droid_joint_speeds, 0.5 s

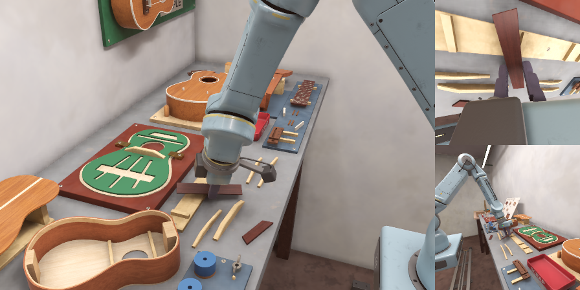R joints -17 34 -23 128 -17 8 -13, 501 -55 29, 24 -25 -94, 40 -86 33, 24. Torso joints 524. Base. Camera 282 548 488, 29 -82 -49, -94 -34 2

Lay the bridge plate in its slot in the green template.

[0.11, -0.04, 0.13, -0.18, -0.01, 0.31, -0.10, 0.74, 0.000, 0.000, 0.000, 0.000]
